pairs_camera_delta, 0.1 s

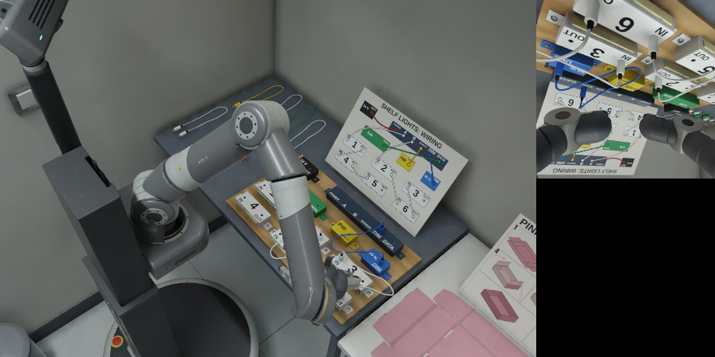R 166 243 1355, 25 -6 97, -94 -23 23, 22, tips 0 -24 158, 30 124 157, 0 21 160, -30 124 157. Base. Camera 2187, 0 -64 -76

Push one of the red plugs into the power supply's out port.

position x=-16 y=-27 z=+19 rotation rx=-5.6 ry=-1.0 rz=-1.2 grip=-1 thumb thumb_x=+0 thumb_y=+0 thumb_z=+0 index index_x=+0 index_y=+0 index_z=+0 middle middle_x=+0 middle_y=+0 middle_z=+0 ring ring_x=+0 ring_y=+0 ring_z=+0 | base forward=+0 left=+0 turn_left=+0.0
